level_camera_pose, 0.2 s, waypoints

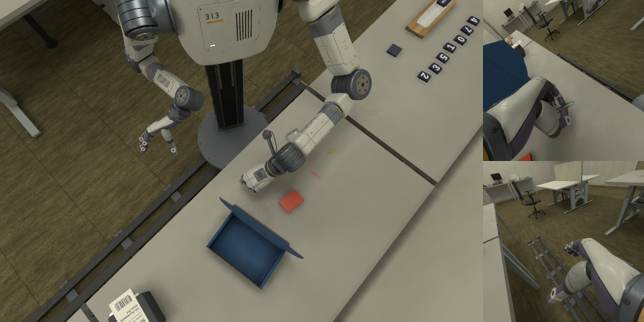R -303 898 354, -9 72 -69, -99 0 13, 96, tips 15 -12 123, 21 106 124, 4 106 125, -13 107 122, -28 104 102. L 17 978 279, -10 99 14, 87 2 49, 0, tips 18 -35 106, 19 -55 108, 7 -44 69, -10 -41 61, -22 -40 55. Base. Camera 1013, -2 94 33, 100 2 0
R424725339491572431401500513096t500500500i500500500m500500500r500500500l500500500 L504745320490599514587502549000t500500500i500500500m500500500r500500500l500500500 B500500500

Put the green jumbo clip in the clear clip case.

L514744330488599512580502560000t500499499i500501499
